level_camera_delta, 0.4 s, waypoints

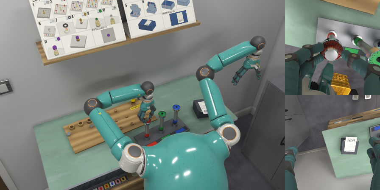R 568 970 1204, 0 100 0, -97 0 -26, 126, tips 0 -75 146, 12 74 147, -12 74 147. L 17 1180 1115, 0 100 2, 78 -1 63, 31, tips 0 25 146, 12 -24 147, -12 -24 147. Base. Camera 1376, -1 67 74, 100 1 0

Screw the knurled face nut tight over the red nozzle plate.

R500500500 L498500500500403498501t500500500i500500500m500500500 B500500500
